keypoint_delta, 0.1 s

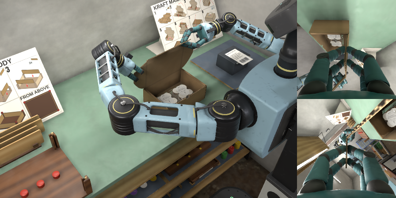R 154 745 1140, -86 14 -49, 41 75 -52, 0, tips 19 -6 130, 19 7 131, -19 6 130, -19 -7 131. L -46 821 1020, 51 77 40, -63 1 78, 0, tips 19 6 130, 19 -7 131, -19 -7 131, -19 6 130. Base. Camera 1808, 0 69 73, 100 0 0

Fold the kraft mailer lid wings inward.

R508521490497482503490489513t500519489i500469479m500473481r500532479 L500500500499499500499499500t500481489i500529481m500530481r500473482 B500500500
